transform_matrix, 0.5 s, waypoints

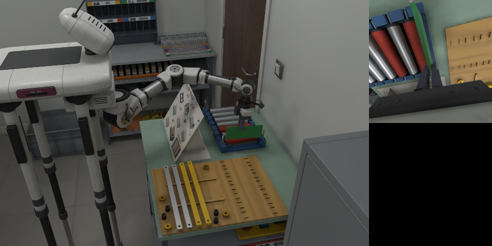R 845 57 150, -9 0 -100, 1 -100 0, 7. Base. Camera 293 -1411 1169, 15 83 -54, 98 -18 -2
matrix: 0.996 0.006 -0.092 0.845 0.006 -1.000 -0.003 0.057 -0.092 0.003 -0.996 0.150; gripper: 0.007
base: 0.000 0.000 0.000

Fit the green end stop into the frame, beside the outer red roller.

matrix: 0.996 0.006 -0.091 0.844 0.007 -1.000 0.005 0.056 -0.091 -0.006 -0.996 0.131; gripper: 0.000
